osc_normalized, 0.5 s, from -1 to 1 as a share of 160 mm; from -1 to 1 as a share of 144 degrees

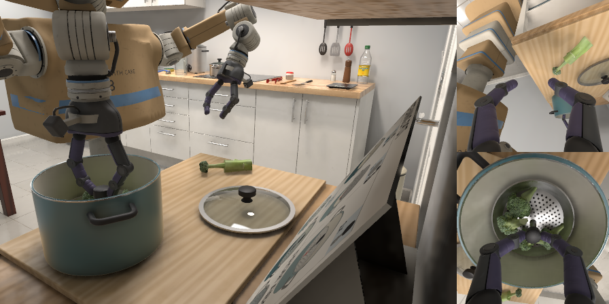R 441 -341 109, 0 1 -100, -97 -25 0, 22, tips 0 -19 145, 0 19 145. L 353 118 149, -14 -47 -87, 96 -29 0, 52, tips 0 35 146, 0 -34 147. Base. Camera 870 -644 341, -50 80 -32, 85 53 2

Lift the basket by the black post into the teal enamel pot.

[0.001, -0.002, -0.005, 0.000, 0.000, 0.000, 0.33, 0.000, -0.099, 0.015, 0.000, 0.125, 0.025, 0.000, 0.000, 0.000, 0.000, 0.000, 0.000, 0.17, 0.000, 0.000, 0.000, 0.000, 0.000, 0.000, 0.000, 0.000, 0.000]
